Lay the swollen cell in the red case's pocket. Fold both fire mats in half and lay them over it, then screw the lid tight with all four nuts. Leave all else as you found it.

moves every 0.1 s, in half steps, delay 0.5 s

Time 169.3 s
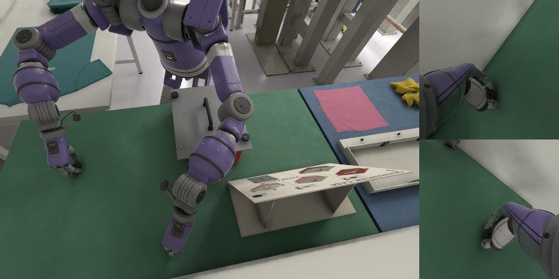C557 R378678332500600500517500401021t515525625i524562626m506562625r490541557e344614422 L478678270500600500534500594021t515474625i524437625m505439625r490459557e524625357

R500418500 L501418502m500505498
R500402500 L500402500t500487497i499506498
R498394501e492452503 L497394502
R492394503e494450502 L490394513
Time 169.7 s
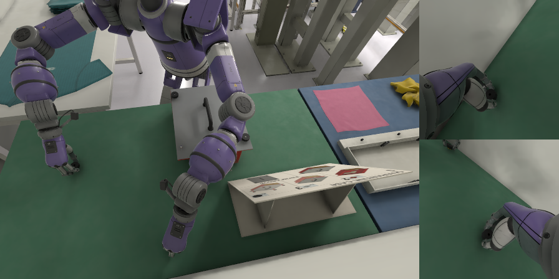C557 R378674331500600500518500402021t514526625i524562626m506562625r490542557e344612422 L478674270500600500534500594021t515474625i524437626m506439625r490458556e525624357

R488404507502498499500 L484404528
R479424512502496499500 L473422544t501487497i499507498m500506497
R469438516500496500500 L461440561e517478502
R460458521500494500500 L447460582t501485496m500507497
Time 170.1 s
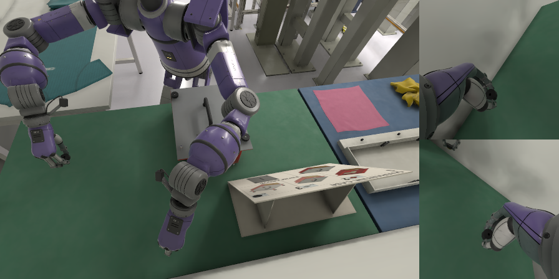C557 R378654331500600499518499402021t514526625i524562626m506562625r489543556e342603424 L478654270500600499534501594022t514474625i524437625m506438625r490457556e527615355

R456476524500492500500 L441476597t502483496i499508497
R451490528501492502500 L436490603m500508497
R451496528500492500500 L434496607
R450498526500492500500 L432502608
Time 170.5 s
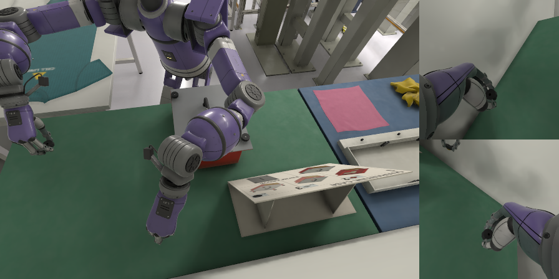C557 R375638333501600500520500402021t514526625i524562626m506562625r489543556e341597425 L474638276500600499534501594022t514474625i524437625m506438625r490457556e529611355

R448500528500492500500 L431504610503500500500
R450502526500492500500 L432502608e466506489
R449502529502492499500 L429502611e452502484
R449500529500492500500e492496529 L431502610502500499500e438502482
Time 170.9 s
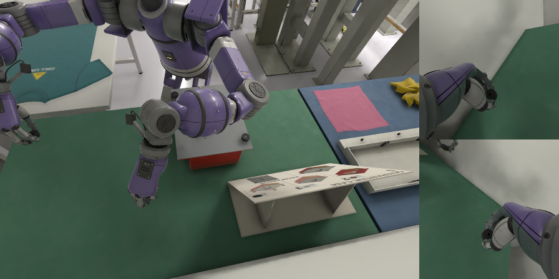C557 R364633339501600500525500403021t514526625i524562626m506562625r489543556e337596433 L460633299500600499534501594021t515474625i524438625m507438625r490457556e532611356

R449500529501492502500 L431502610e430494481
R448498528500492500500 L431500610e428462480
R450502526500492500500 L431500610503498500500e427432478
R448502528500492500500 L431500610e418416482
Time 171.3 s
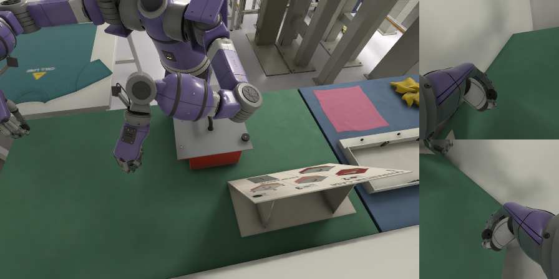C557 R355633344501600499531499405021t514526625i524562626m506562625r489543556e336597439 L448633319500600499534501594021t515474625i524438625m507438625r490457556e527612354

R449500529501492502500 L432500608e410410491
R451498528500494500500 L436500603e404412504
R454500526500494500500 L439500601e398416516
R460502521500494500500t503517496i498490497 L448500586e409426523
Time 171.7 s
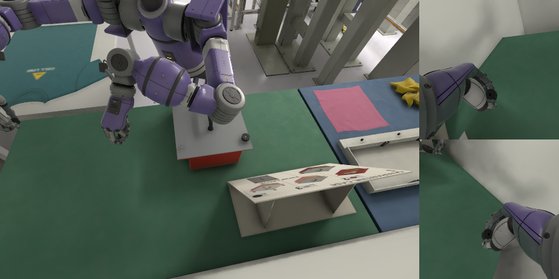C557 R343633351501600500537499407021t514526625i524562626m506562625r489543556e334597445 L432633345500600499533501594021t515474625i524438625m507438625r490457556e510605349

R468502517501494502500 L457500569e424436529
R477500513 L470498549e448442528
R486498508500498500500 L482498532e467454523
R494500505 L492500516t502485496i498507498m499507497
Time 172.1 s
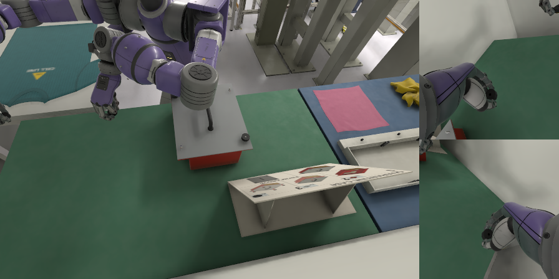C557 R333633357501600499542499409021t514526625i524562626m506562625r489543556e333596449 L418633367500600500533500595021t515474625i524438625m507438625r490457556e490587350

Lt502487497m499506498
L499502498i499506498m499505498
hold
Lt500487497
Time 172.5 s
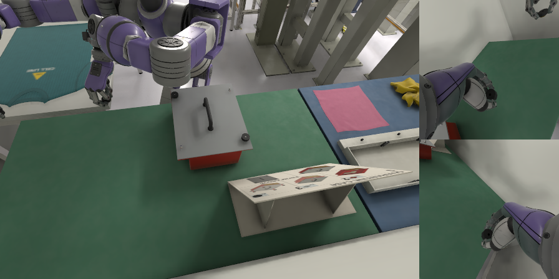C557 R328634360500600500544500410021t515526625i523562626m506562625r489543556e333597450 L412633377500600500532500595021t515474625i524438625m507438625r490457556e479577354

B497502506
B493506516
B488511529
B484516540
